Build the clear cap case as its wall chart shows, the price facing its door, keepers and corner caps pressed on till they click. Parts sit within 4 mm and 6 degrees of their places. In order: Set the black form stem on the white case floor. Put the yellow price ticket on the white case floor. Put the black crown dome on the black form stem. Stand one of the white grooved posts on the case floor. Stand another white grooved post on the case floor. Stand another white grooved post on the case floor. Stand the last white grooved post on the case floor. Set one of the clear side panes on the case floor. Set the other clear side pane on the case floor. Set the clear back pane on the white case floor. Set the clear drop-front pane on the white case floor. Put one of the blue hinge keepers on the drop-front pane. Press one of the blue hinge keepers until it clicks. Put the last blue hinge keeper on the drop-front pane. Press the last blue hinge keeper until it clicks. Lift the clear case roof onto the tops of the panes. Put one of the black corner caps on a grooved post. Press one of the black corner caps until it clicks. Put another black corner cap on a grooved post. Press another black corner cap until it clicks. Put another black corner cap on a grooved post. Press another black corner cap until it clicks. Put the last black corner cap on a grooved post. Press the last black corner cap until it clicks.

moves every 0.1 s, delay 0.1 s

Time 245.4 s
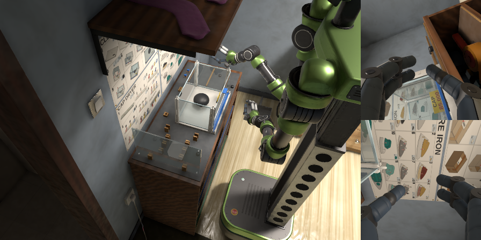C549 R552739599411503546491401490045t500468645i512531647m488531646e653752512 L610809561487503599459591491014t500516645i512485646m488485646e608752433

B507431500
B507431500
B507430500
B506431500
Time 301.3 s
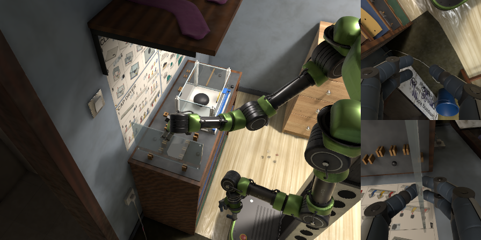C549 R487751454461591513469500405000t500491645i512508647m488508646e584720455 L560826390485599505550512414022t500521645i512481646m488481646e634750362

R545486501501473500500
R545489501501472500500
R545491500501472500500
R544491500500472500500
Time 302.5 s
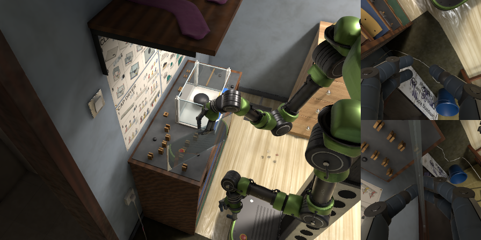C549 R529745455467591476559500419000t500491645i512508647m488508646e623748469 L560826390485599505550512414022t500521645i512481646m488481646e634750362

R544510502501473501500
R545512499501472501500
R545513498501473502500
R541512497501476502500
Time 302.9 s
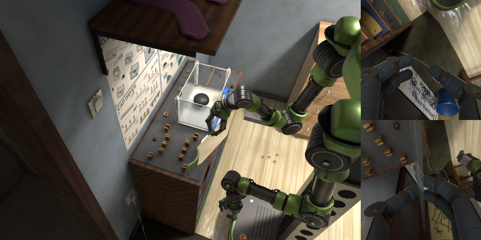C549 R543749455475591468581501442000t500491645i512508647m488508646e638752474 L560826390485599505550512414022t500521645i512481646m488481646e634750362

R534510498501480502500
R522505498i500480489m500481490
R511502499500494500500
hold
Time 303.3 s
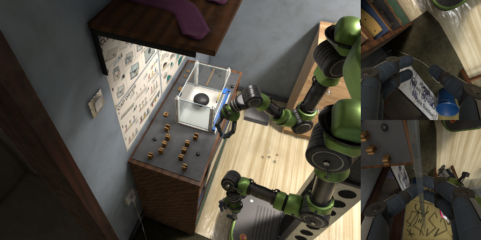C549 R556753455482591464593504464000t500491645i512508647m488508646e652753476 L560826390485599505550512414022t500521645i512481646m488481646e634750362

hold
hold
hold
R502497500500500501500
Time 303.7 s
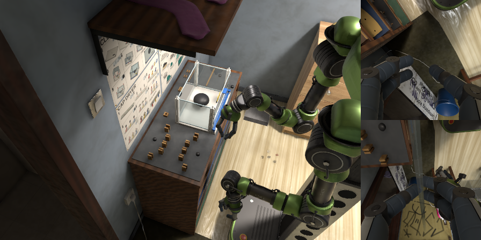C549 R556753454483591463594503465000t500491645i512508647m488508646e652753476 L560826390485599505550512414022t500521645i512481646m488481646e633750362

hold
R501493500e500495500 L501494500e500495500
R501485500e499486500 L501486500e500487500
R501475500e498478500 L501477500e500478500
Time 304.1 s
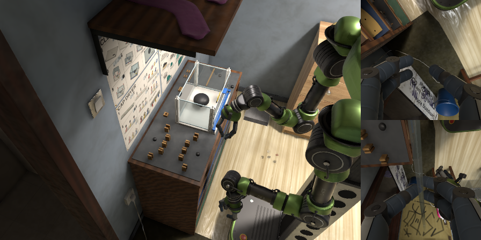C549 R556752454483591463594504465000t500491645i512508647m488508646e652752476 L560825390485599505550512414022t500521645i512481646m488481646e634749362

R502469500e497474500 L501471499e500474500
R502468500e497473500 L501470499e500473500
R502472500e499473500 L501474500e500474501
R501481500e501479500 L501482500e499479501
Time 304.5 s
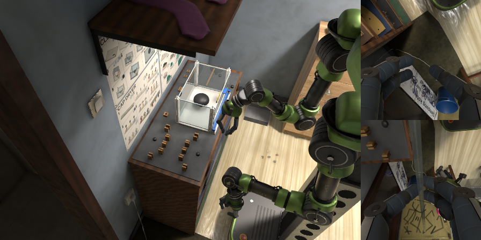C549 R556744454482591463594504465000t500491645i512508647m488508646e651745476 L560817390485599505550512414022t500521645i512481646m488481646e634742362

hold
Rt500522488
L501499500
hold
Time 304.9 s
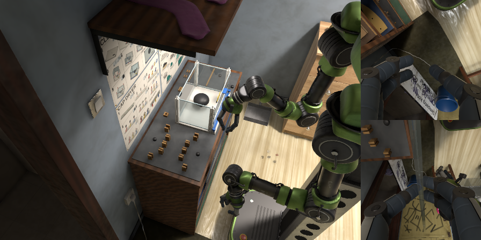C549 R556740454483591463594504465000t500491645i512508647m488508646e652740476 L560813390485599505550512414022t500521645i512481646m488481646e634737362

hold
B500499500
B500494500
B500485500
B500474500
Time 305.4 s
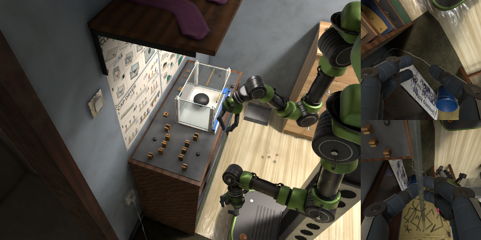C549 R556740455483591463594504465000t500491645i512508647m488508646e652740477 L560813391485599505550512414022t500521645i512481646m488481646e634737363

B499464500
B499455500
B499447499
B499441499
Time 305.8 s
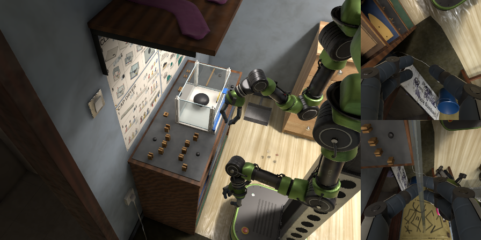C549 R561740468483591463594504465000t500491645i512508647m488508646e658740490 L565813404485599505550512414022t500521645i512481646m488481646e639737376

B499437500
B499434500
B499433500
B499433500
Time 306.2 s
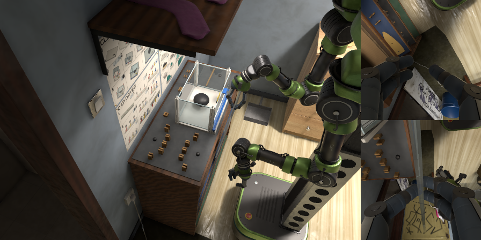C549 R572740497483591463593504465000t500491645i512508647m488508646e670740522 L576813432485599505550512414022t500521645i512481646m488481646e651737408

B499435500
B499438499
B499443499
B500450500
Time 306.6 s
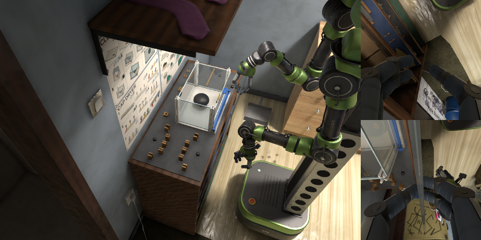C549 R582740520482591463593504465000t500491645i512508647m488508646e678740541 L585813455485599505550512414022t500521645i512481646m488481646e659737427

B500459500
B500468500
B499477500
B500488500
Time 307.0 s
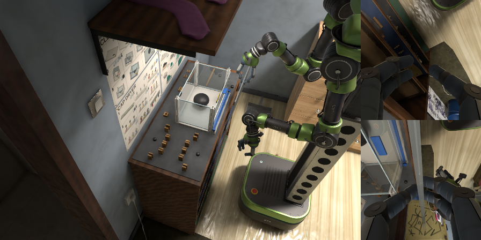C549 R589740538482591463593504465000t500491645i512508647m488508646e685740560 L592813474484599505550512414022t500521645i512481646m488481646e666737446

hold
hold
hold
hold
